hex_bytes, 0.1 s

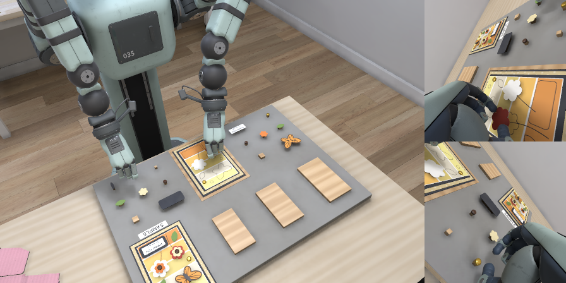R -241 668 529, 0 100 1, 51 0 -86, 8, tips 14 24 90, 15 54 91, 5 36 62, -8 34 55. L -35 676 601, 0 100 1, -1 -1 100, 13, tips 14 -20 91, 14 -56 92, 5 -36 58, -8 -35 51. Base. Camera 1516, -4 73 68, 100 5 0

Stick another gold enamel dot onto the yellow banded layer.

80D80382A800800800E6B8008008008008008008008008008008008007FF80181D800800800DDF800800800800800800800800800800800800800800800
